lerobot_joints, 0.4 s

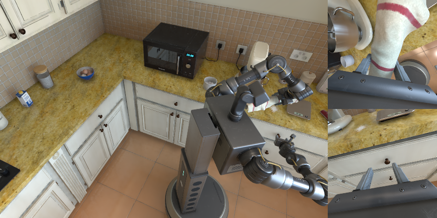R joints 70 24 -102 104 -4 -31 -101, 564 56 177, 52 72 -46, 81 -58 0, 55. L joints 131 -2 -143 89 -79 37 -21, 546 251 382, -5 54 -84, 7 -84 -54, 58. Torso joints 711. Base. Camera -481 -630 1398, 16 67 -72, 98 -22 2
{"right_j1.pos": 69.7, "right_j2.pos": 24.1, "right_j3.pos": -101.9, "right_j4.pos": 104.4, "right_j5.pos": -3.6, "right_j6.pos": -31.3, "right_j7.pos": -101.5, "right_grip.pos": 50, "left_j1.pos": 130.5, "left_j2.pos": -2.0, "left_j3.pos": -142.8, "left_j4.pos": 89.1, "left_j5.pos": -78.6, "left_j6.pos": 37.2, "left_j7.pos": -20.9, "left_grip.pos": 53, "t1.pos": 710.8, "forward.pos": 0.0, "left.pos": 0.0, "turn_left.pos": 0.0}

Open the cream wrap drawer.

{"right_j1.pos": 69.7, "right_j2.pos": 24.2, "right_j3.pos": -102.0, "right_j4.pos": 104.7, "right_j5.pos": -3.5, "right_j6.pos": -31.6, "right_j7.pos": -101.6, "right_grip.pos": 50, "left_j1.pos": 130.8, "left_j2.pos": -2.1, "left_j3.pos": -142.6, "left_j4.pos": 89.4, "left_j5.pos": -78.7, "left_j6.pos": 37.3, "left_j7.pos": -20.7, "left_grip.pos": 44, "t1.pos": 711.0, "forward.pos": 12.5, "left.pos": 0.0, "turn_left.pos": 0.2}
